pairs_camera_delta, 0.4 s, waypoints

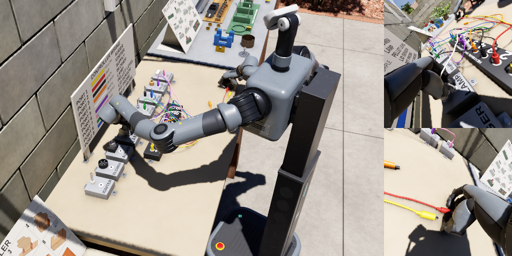R 198 -216 2301, -4 74 67, -83 -39 39, 10, tips 18 28 108, 26 65 109, 6 44 75, -13 41 66. L -291 11 1916, 0 70 72, -36 67 -65, 4, tips 16 -35 123, 24 -55 124, 6 -55 124, -14 -43 56. Base. Camera 1361, 3 -75 -66

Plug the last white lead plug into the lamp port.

R: position x=+0 y=+2 z=+1 grip=+1 thumb thumb_x=+0 thumb_y=+0 thumb_z=+0 index index_x=+0 index_y=+1 index_z=+0 middle middle_x=+0 middle_y=+0 middle_z=+0 ring ring_x=+0 ring_y=+0 ring_z=-1 | L: position x=+0 y=+3 z=+3 grip=-4 thumb thumb_x=+2 thumb_y=-13 thumb_z=-5 index index_x=+0 index_y=+5 index_z=-2 middle middle_x=+0 middle_y=+8 middle_z=-4 ring ring_x=+0 ring_y=+0 ring_z=+0 | base forward=+0 left=+0 turn_left=+0.0
